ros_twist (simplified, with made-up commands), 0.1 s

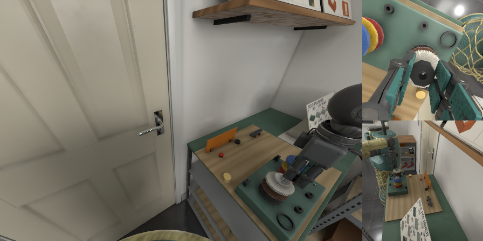R 493 -136 225, 1 1 -100, -94 34 0, 32. Camera 125 46 562, 70 45 -56, 54 -84 0

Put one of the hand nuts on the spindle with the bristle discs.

twist: {linear: {x: 0.000, y: 0.056, z: -0.026}, angular: {x: 0.00, y: 0.00, z: 0.00}}
gripper: {position: 0.000}
